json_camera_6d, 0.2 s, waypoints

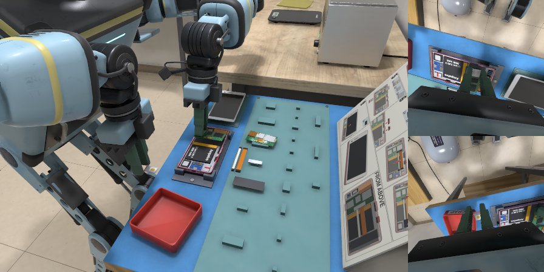R -126 56 594, 12 80 58, 31 -59 75, 18. L -7 -19 727, -2 88 47, 31 -44 84, 18. Base. Camera 468, -4 -79 -61
{"right": {"position": [-0.126, 0.056, 0.594], "rotation": [-0.943, -0.088, 0.320, 0.308, -0.591, 0.746], "gripper": 0.018}, "left": {"position": [-0.007, -0.019, 0.727], "rotation": [-0.950, -0.162, 0.267, 0.312, -0.440, 0.842], "gripper": 0.018}, "base": [0.000, 0.000, 0.000]}

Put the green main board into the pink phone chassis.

{"right": {"position": [-0.126, 0.055, 0.593], "rotation": [-0.943, -0.087, 0.321, 0.308, -0.591, 0.746], "gripper": 0.012}, "left": {"position": [-0.009, -0.017, 0.727], "rotation": [-0.948, -0.167, 0.273, 0.319, -0.436, 0.841], "gripper": 0.012}, "base": [0.000, 0.000, 0.000]}
